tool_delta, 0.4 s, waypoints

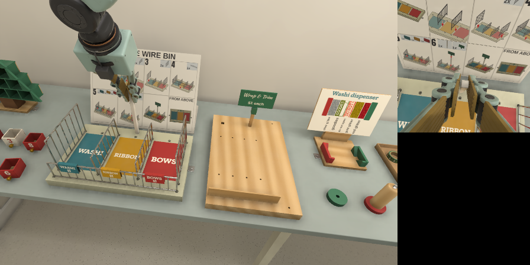R -200 432 632, 5 91 42, 99 0 -10, 15. Camera 603, 4 68 73, 100 -6 0

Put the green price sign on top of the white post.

R500500501500500500509
